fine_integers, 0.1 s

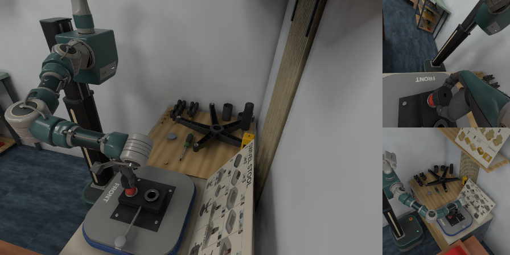R 425 -423 878, 0 0 -100, -74 67 0, 45, tips 16 17 124, 24 77 125, 7 77 125, -10 40 62, -21 39 56. Base. Camera 741 -842 1429, -20 80 -57, 97 25 2
42537,-42318,87840,-12808,28679,-4,4535,1569,1671,12431,2401,7716,12517,671,7695,12510,-996,4034,6240,-2107,3941,5634,0,0,0

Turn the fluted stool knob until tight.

42462,-42296,87761,-7944,30390,16,3035,1935,5669,11028,2199,5543,12026,538,5425,11721,-997,4036,5967,-2009,3992,5470,1,-3,2
